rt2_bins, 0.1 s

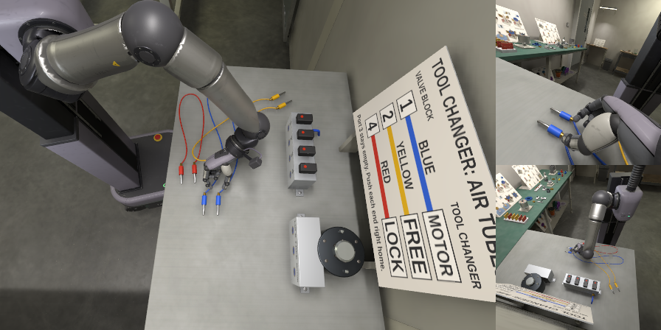R 340 -405 44, -14 -57 -81, -97 24 1, 14, tips 13 21 104, 13 57 105, 5 37 63, -9 34 56. Base. Camera 342 -598 705, 14 33 -93, 97 -25 5

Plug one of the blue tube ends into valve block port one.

0 127 124 123 129 127 128 211 128 128 128 128 128 128 128 128 128 128 128 128 128 128 128
